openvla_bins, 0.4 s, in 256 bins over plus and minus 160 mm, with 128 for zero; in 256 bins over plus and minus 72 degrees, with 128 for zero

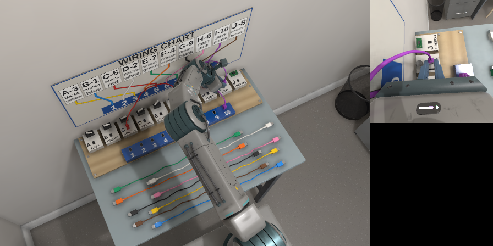R 151 -164 1501, 52 9 85, 45 82 -37, 14. Base. Camera 1358, 1 -43 -90

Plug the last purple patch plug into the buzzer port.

127 131 136 128 128 128 0 128 128 128
